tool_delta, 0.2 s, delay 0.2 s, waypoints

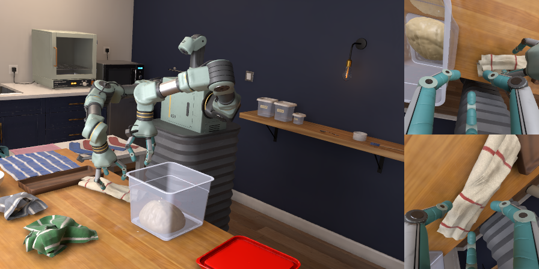R -311 612 1528, 19 91 36, 42 -41 81, 80, tips 0 -48 147, 41 24 147, -41 24 147. L -176 488 1441, 1 100 0, -100 1 -1, 49, tips 0 32 147, 28 -16 147, -28 -16 147. Base. Camera 1579, 2 25 97, 100 -9 0

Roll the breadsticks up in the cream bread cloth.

R499493520500500499501t500500500i500500500m500500500 L500500501500500500499t500500500i499500500m500500500 B500500500
